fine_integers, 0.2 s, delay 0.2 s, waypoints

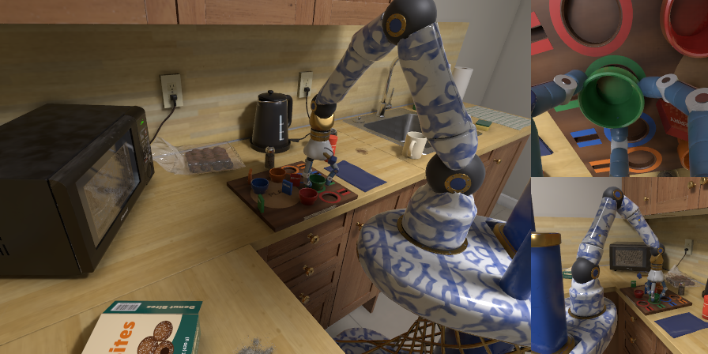R 359 -225 43, -1 0 -100, 100 0 -1, 50, tips 0 -41 146, 24 14 146, -26 15 145. Base. Camera 363 668 543, 15 -86 -49, -98 -20 4
35910,-22525,4313,-22192,-22116,165,5001,0,-4112,14623,2443,1447,14559,-2558,1469,14537,0,0,0

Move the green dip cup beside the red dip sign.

35932,-22497,4365,-22200,-22148,154,3507,0,-2920,14351,1242,549,14059,-1290,727,14043,20,-3,0
